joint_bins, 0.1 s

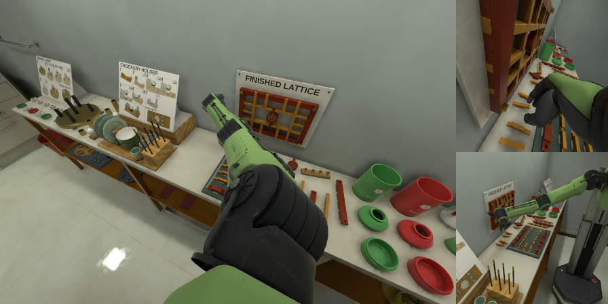R joints 39 51 31 -104 141, 315 -703 147, -3 -29 -96, -100 1 3, 23, tips 15 28 125, 23 66 126, 6 66 126, -10 40 66. Torso joints 760. Base. Head -65 48. Camera 83 -72 734, 28 -61 -74, -91 -42 0

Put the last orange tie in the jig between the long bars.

128 128 128 128 128 62 128 128 128 128 128 128 128 128 128 128 128 128 120 128 128 128 128 128
